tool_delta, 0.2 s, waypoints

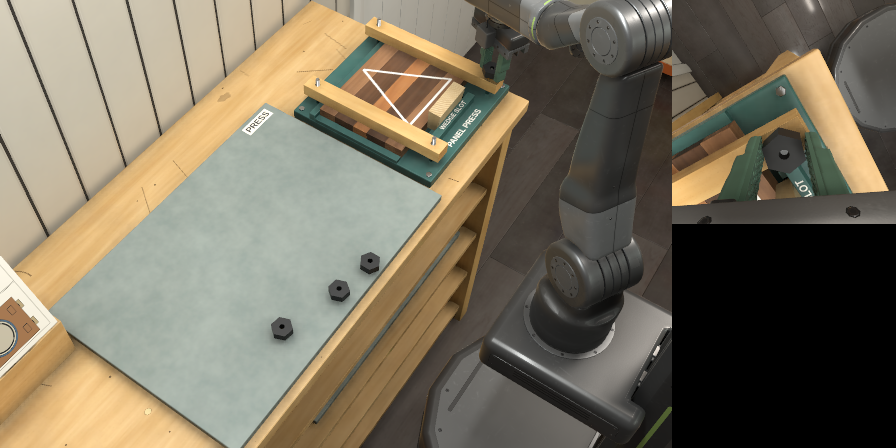R 296 1090 1159, 0 100 0, 50 0 -87, 34. Base. Camera 1175, 0 81 59, 100 0 0

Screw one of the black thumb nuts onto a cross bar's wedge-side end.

R498500500500500557489 B500500500
